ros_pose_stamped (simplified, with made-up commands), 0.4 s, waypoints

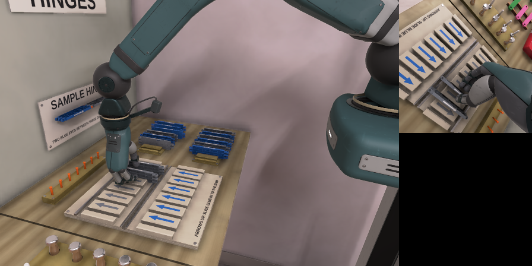R 581 176 45, 9 -60 -80, -11 79 -60, 19, tips 15 29 125, 24 63 126, 7 63 126. Base. Camera 215 647 414, 34 -85 -41, -92 -39 4
pose: {position: {x: 0.5807, y: 0.1759, z: 0.0454}, orientation: {x: -0.067, y: 0.946, z: -0.316, w: 0.023}}
gripper: {position: 0.0187}
thumb: {thumb_x: 0.0146, thumb_y: 0.0294, thumb_z: 0.1252}
index: {index_x: 0.0241, index_y: 0.0629, index_z: 0.1256}
middle: {middle_x: 0.0068, middle_y: 0.0633, middle_z: 0.1257}
base: {forward: 0.0000, left: 0.0000, turn_left: 0.000}

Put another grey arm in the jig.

pose: {position: {x: 0.5817, y: 0.1691, z: 0.0452}, orientation: {x: -0.064, y: 0.946, z: -0.316, w: 0.022}}
gripper: {position: 0.0175}
thumb: {thumb_x: 0.0146, thumb_y: 0.0306, thumb_z: 0.1242}
index: {index_x: 0.0242, index_y: 0.0637, index_z: 0.1256}
middle: {middle_x: 0.0068, middle_y: 0.0633, middle_z: 0.1259}
base: {forward: 0.0001, left: 0.0000, turn_left: 0.000}
